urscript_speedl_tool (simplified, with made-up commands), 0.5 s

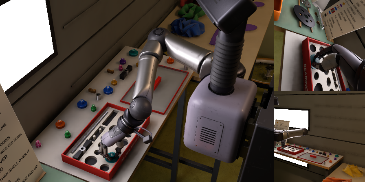R -80 881 785, -4 100 4, -95 -2 -32, 13, tips 13 24 104, 20 48 105, 6 52 105, -9 36 48. Base. Camera 914, 0 61 79, 100 0 0

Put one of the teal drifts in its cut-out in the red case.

speedl(in_tool([0.001, 0.000, 0.000, 0.00, 0.00, 0.00]), a=5)
rq_move(184)
set_thumb([-0.001, -0.025, 0.004])
set_index([0.002, 0.016, 0.003])
set_middle([-0.001, 0.019, 0.003])
set_ring([0.000, 0.000, 0.000])
set_base([0.000, 0.000, 0.000])
